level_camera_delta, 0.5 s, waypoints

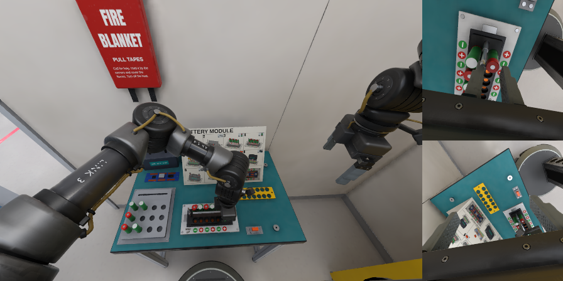R 344 333 252, 0 100 0, -25 0 -97, 110. L 56 624 219, 0 100 0, 5 0 -100, 25. Base. Head -2 45. Camera 708, 0 70 71, 100 0 0

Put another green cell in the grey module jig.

R500500500 L426449491500500500507 B500500500
